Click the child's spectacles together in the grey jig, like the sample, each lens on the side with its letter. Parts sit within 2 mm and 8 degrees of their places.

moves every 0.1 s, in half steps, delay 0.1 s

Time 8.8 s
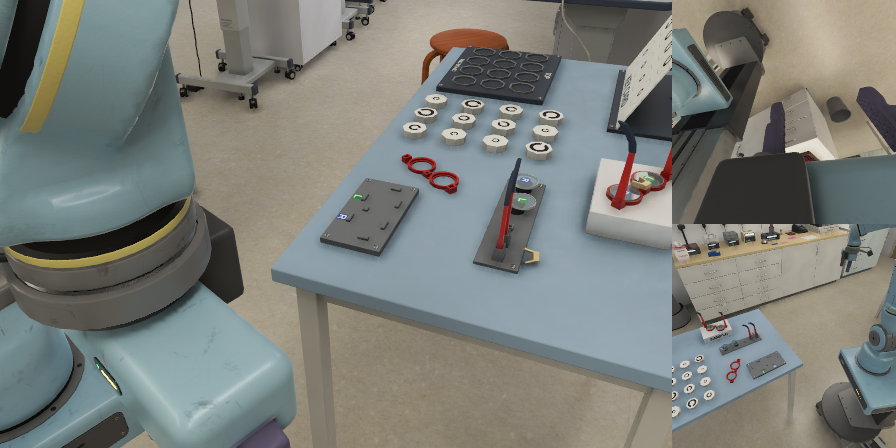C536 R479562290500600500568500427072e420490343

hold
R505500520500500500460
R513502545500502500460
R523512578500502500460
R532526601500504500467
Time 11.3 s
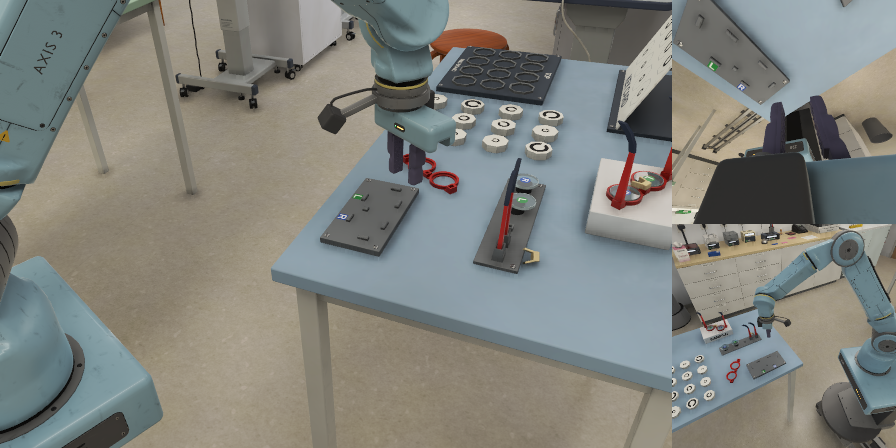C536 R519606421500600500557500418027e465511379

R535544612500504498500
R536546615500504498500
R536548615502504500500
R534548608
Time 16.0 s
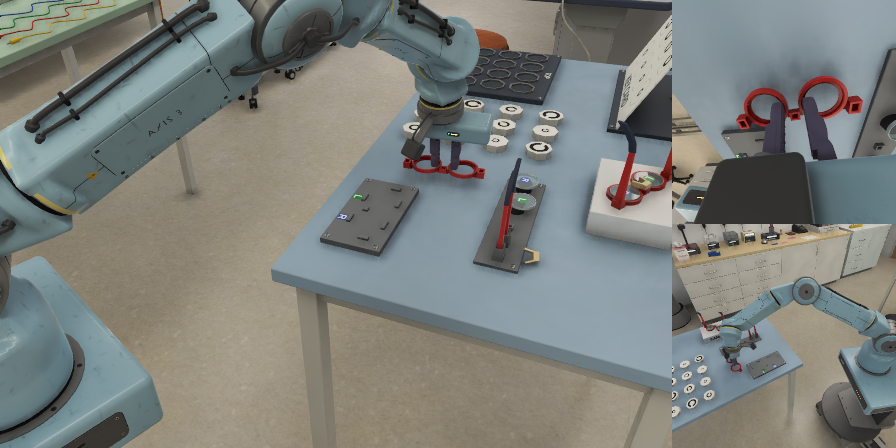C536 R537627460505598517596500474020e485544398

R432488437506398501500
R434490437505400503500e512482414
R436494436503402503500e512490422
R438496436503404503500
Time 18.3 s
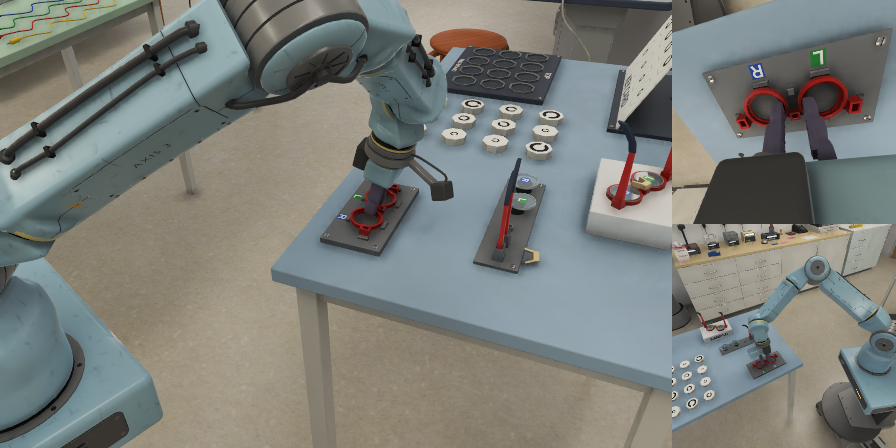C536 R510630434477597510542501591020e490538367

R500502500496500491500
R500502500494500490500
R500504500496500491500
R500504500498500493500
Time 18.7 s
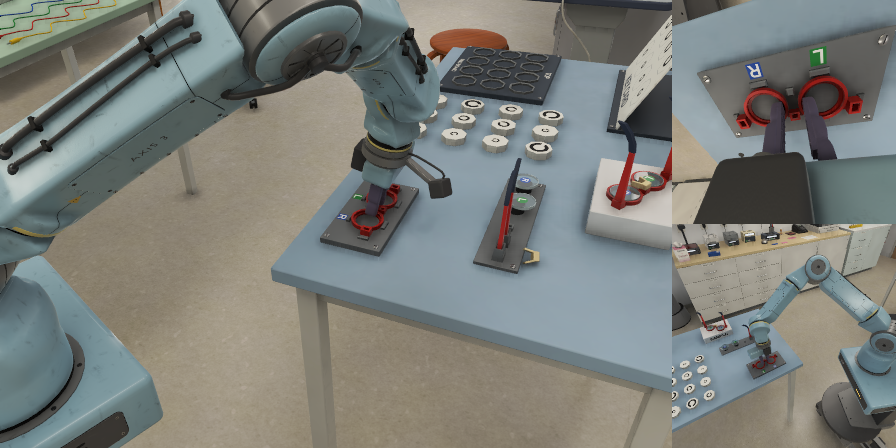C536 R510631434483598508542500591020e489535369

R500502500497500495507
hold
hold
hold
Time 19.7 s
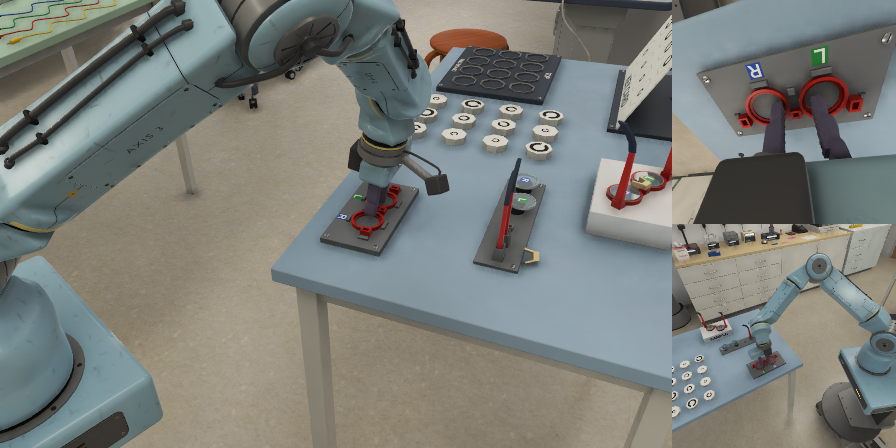C536 R510630434486599506544500590031e488534370

R559472505497552495500
R579474508495572495500e499504518
R595478510493586494500
R603480510493594496500
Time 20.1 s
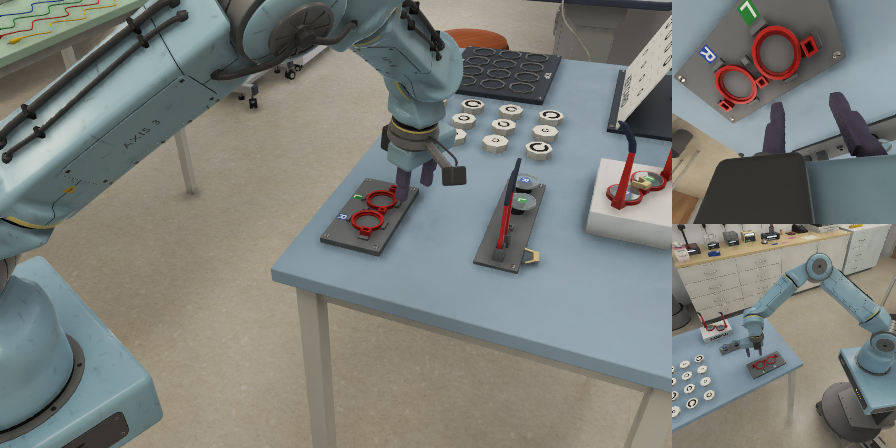C536 R524625435493599508578501562046e487533372

R605482509493596496500
R604486506490596498500
R593492508492586500500
R583496507492576500500
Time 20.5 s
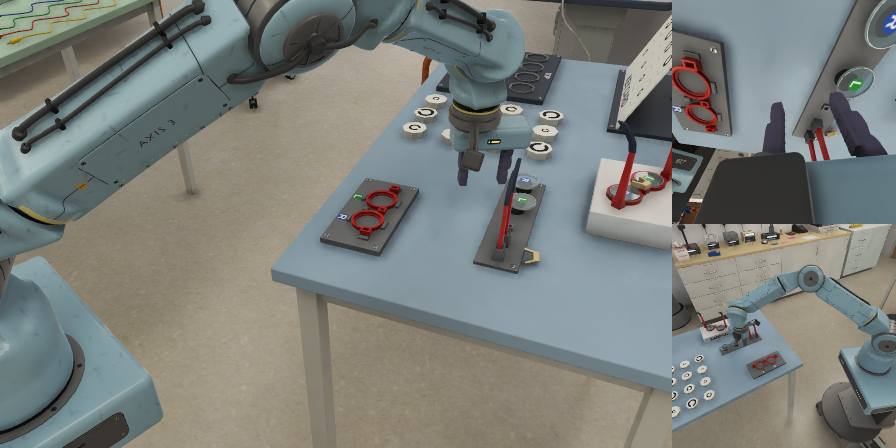C536 R547621436499600505600501495046e488539383

R569502503494564500500
R552510505496550501500
R534514503496530501500
R518516503498514500500
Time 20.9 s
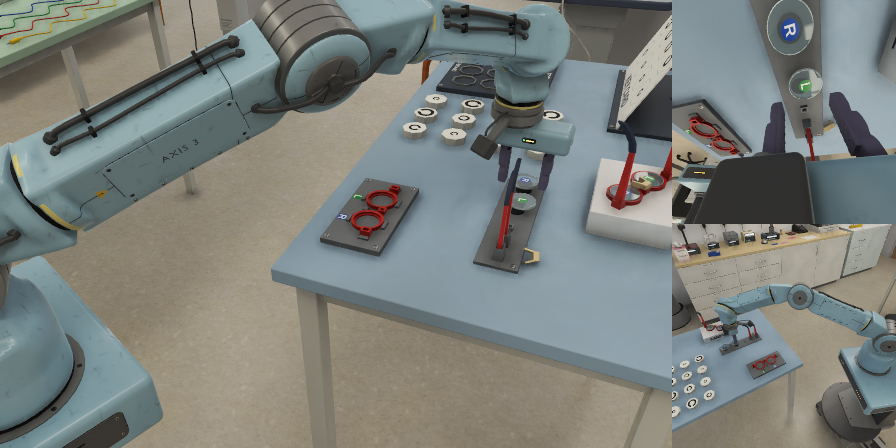C536 R560622437500600501588501452046e492554393

R506512500500506500500
hold
R500502500
hold
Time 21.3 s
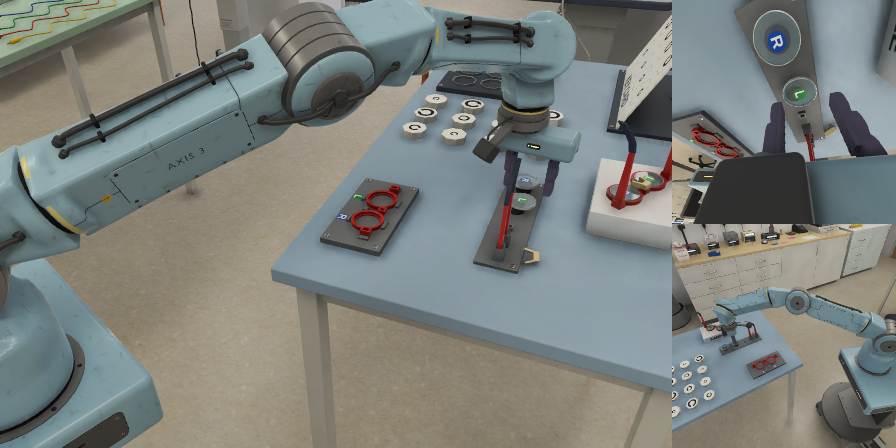C536 R562624437500600500586500449046e493558395

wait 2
R496516499
R494528499
R496526499
R498516500
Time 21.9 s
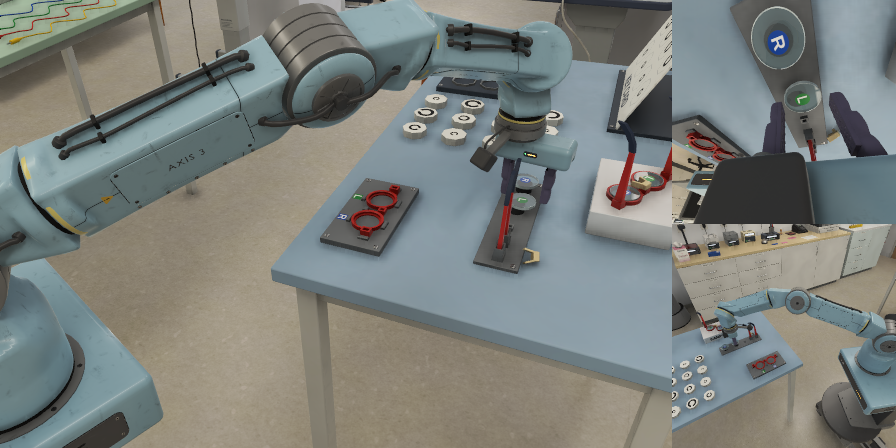C536 R561628437500600500586500449046e493559395

R498510500
R500506500500500500489
hold
hold
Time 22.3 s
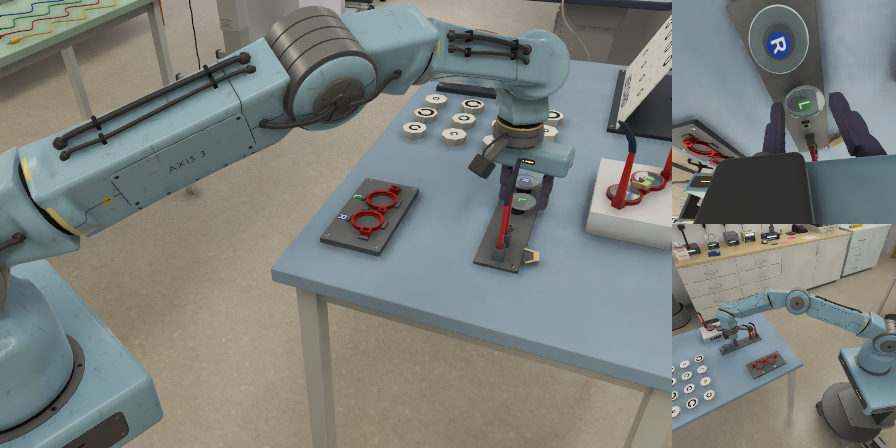C536 R561629437500600500586500449042e494559395

R500500500
hold
R500500500500500500495
hold
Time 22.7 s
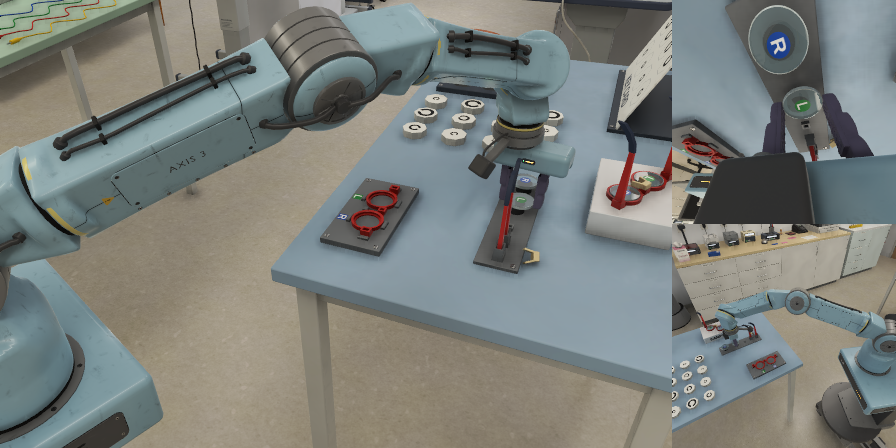C536 R561630437500600500586500449039e494559395

hold
R498478501
R489456501
R464444505e480434482
R435446510500502500500e469410476
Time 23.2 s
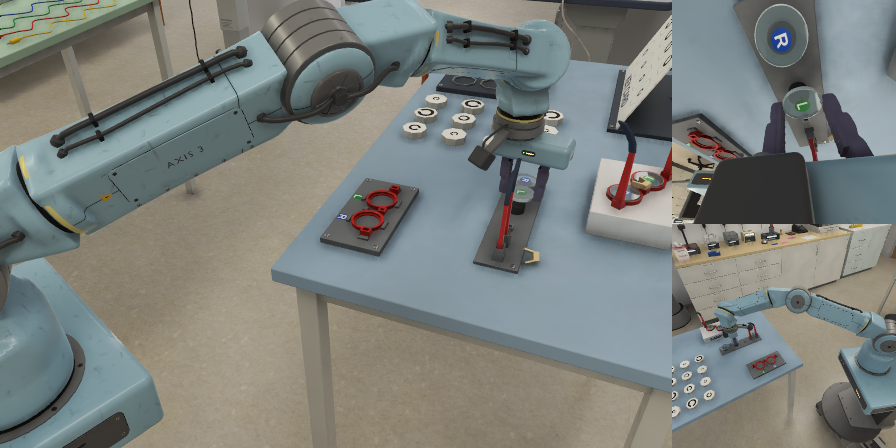C536 R560625437500600500586500449039e493556395

R412458514e458404479
R399478515498502500500e455412484
R390494517498502500500
R386504518500502500500
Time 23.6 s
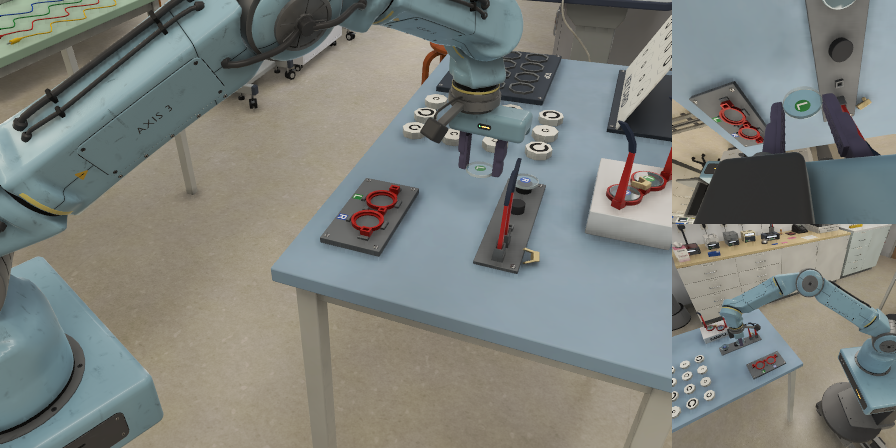C536 R542616440500600500585500448039e484536390

R383520519500502502500
R390532517500502502500
R416540513500502500500
R444544508500502500500
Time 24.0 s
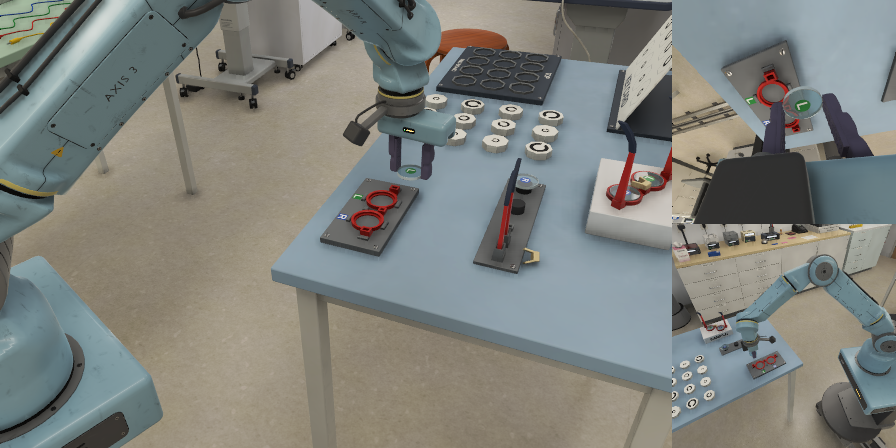C536 R518620444500600500584500446039e475524391

R472538503
R489526501
R498514500
hold
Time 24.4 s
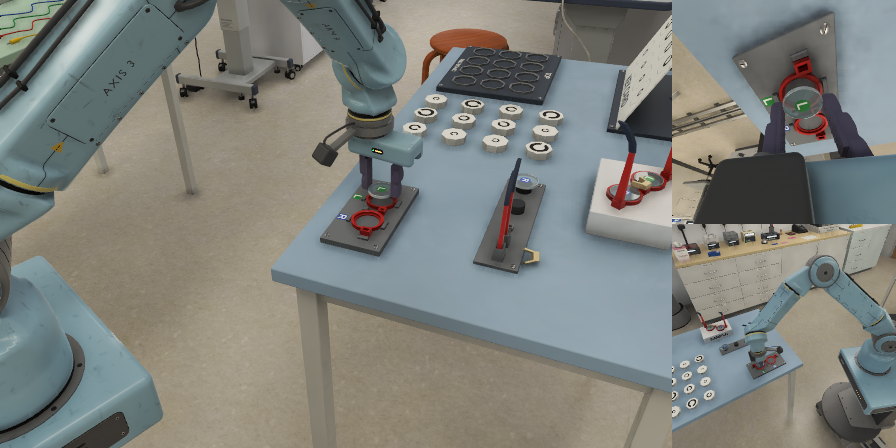C536 R510628445500600500584500445039e474524393

R502502500
hold
hold
hold
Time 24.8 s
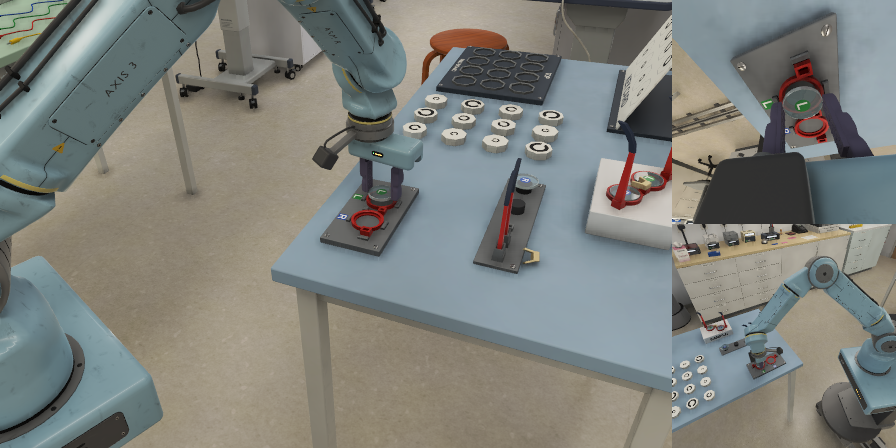C536 R510629445500600500584500446039e474525394

hold
R500504500
R500508502
R500510502
R502508500
R500506500
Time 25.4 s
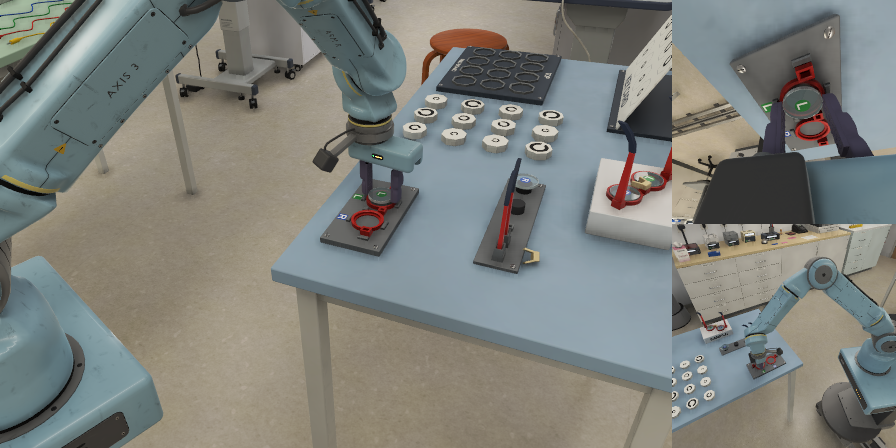C536 R510630446500600500584500446039e475526394

R500506500500500500510
R500504500500500500506
hold
hold
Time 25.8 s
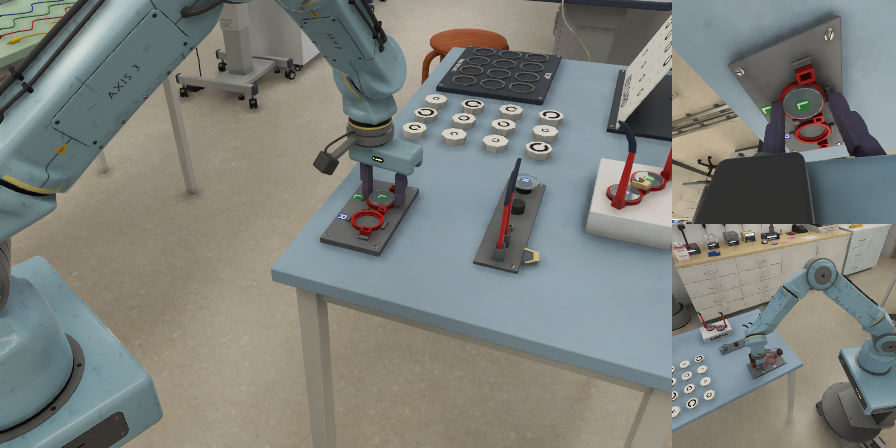C536 R510631446500600500584500446049e475526394

hold
hold
R498502501
R498500501
R498494501
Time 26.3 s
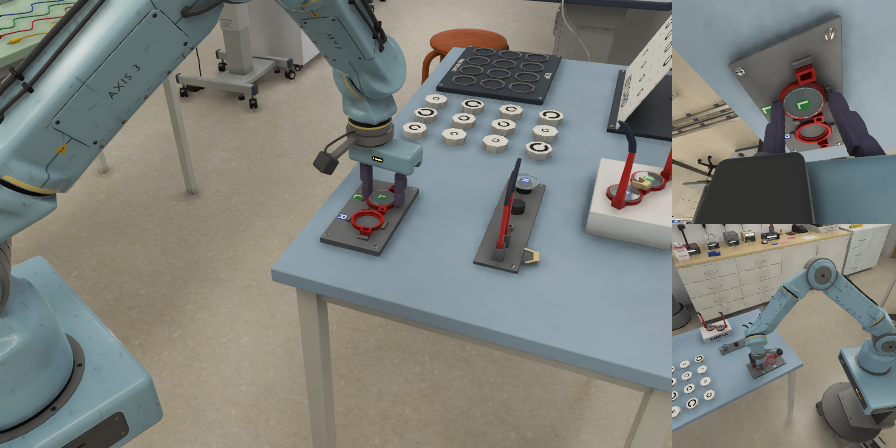C536 R510631446500600500584500446045e475526394

R502490499
R515490489
R527496482
R527504482
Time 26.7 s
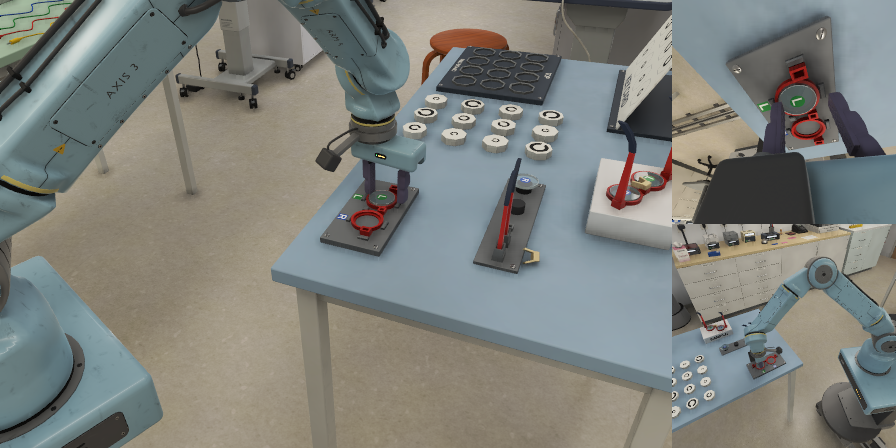C536 R512629444500600500584500446045e475526394

R518508488
R507514496
R502520499
R500526500
